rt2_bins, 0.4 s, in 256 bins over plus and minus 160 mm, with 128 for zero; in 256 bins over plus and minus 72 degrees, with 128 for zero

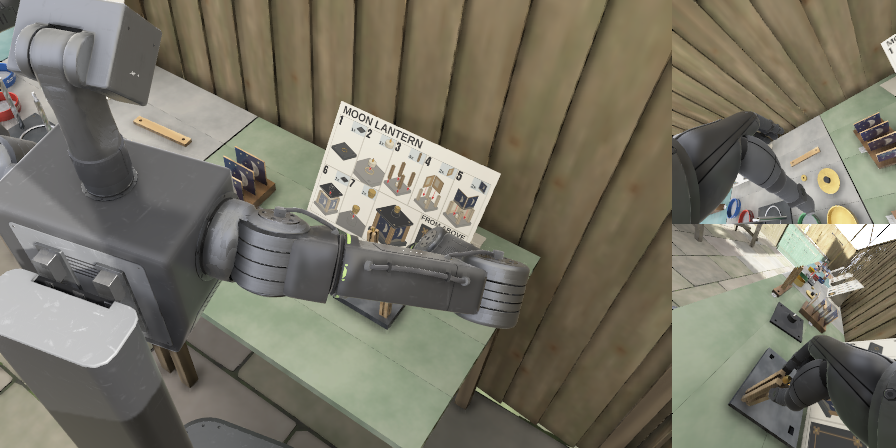R 381 -303 925, -3 -1 -100, 26 97 -2, 7, tips 13 25 105, 13 51 106, 6 37 52, -8 35 47, -18 35 43. L 502 360 1277, 1 0 -100, -100 0 -1, 81, tips 13 10 103, 18 -89 104, 3 -90 105, -11 -90 102, -24 -88 86. Base. Camera -366 -459 2020, 61 22 -76, 35 -94 1

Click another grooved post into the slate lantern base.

0 128 128 127 129 128 128 255 128 128 128 128 128 128 128 128 128 128 128 128 128 128 128 128 128 128 128 128 128 0 128 128 128 128 128 128 128 128 128 128 128 128 128 128 128 128 128 128
